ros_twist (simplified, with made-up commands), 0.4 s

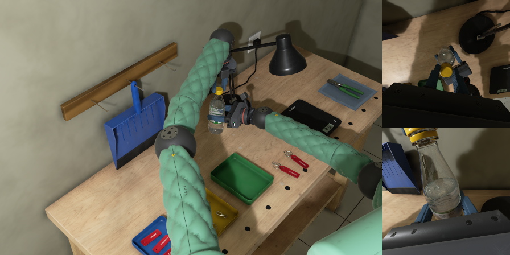R 1095 162 93, 41 89 -21, 91 -42 0, 56. L 1090 149 219, -1 0 -100, 34 -94 0, 30. Camera -235 324 1259, 73 -4 -68, -4 -100 2

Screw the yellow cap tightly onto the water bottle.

right_twist: {linear: {x: 0.000, y: 0.000, z: 0.000}, angular: {x: 0.00, y: 0.00, z: 0.00}}
right_gripper: {position: 0.084}
left_twist: {linear: {x: 0.000, y: 0.001, z: 0.000}, angular: {x: 0.00, y: 0.00, z: -0.01}}
left_gripper: {position: 0.049}
